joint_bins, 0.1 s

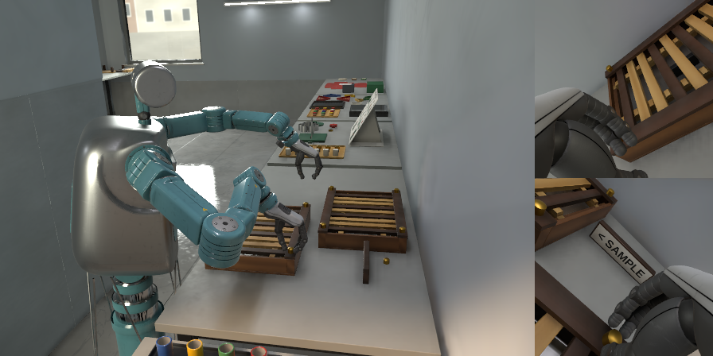R joints 59 65 -57 139 37 -100 90, 443 -297 80, 1 0 -100, 88 -48 0, 17, tips 15 30 125, 24 63 126, 6 62 126. L joints 102 26 -90 79 65 -63 45, 661 98 140, 1 1 -100, -97 26 0, 27, tips 15 -26 124, 24 -68 125, 6 -68 125. Torso joints 231. Base. Camera 49 -1386 686, 28 90 -33, 95 -30 -4

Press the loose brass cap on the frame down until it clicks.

128 128 128 128 128 128 128 76 128 129 127 128 128 128 128 127 128 128 128 128 128 128 128 128 69 128 128 128 128 128 128 128 128 128 128 128 128 128
